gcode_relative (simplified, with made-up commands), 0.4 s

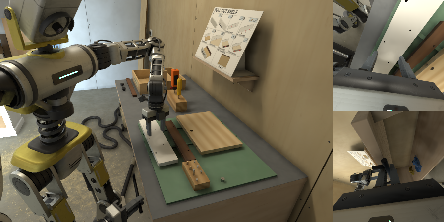R 354 -27 792, 36 93 0, 0 0 -100, 11. L 291 252 905, 0 0 -100, 54 84 0, 59. Base. Camera 615 -460 1431, -32 82 -48, 93 37 2

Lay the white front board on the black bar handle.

T1 G91 G1 X0.0 Y0.0 Z0.0 A0.0 B0.0 C0.0 S0.0
T2 G91 G1 X-7.2 Y18.0 Z-1.6 A-0.1 B0.0 C-13.6 S105.0
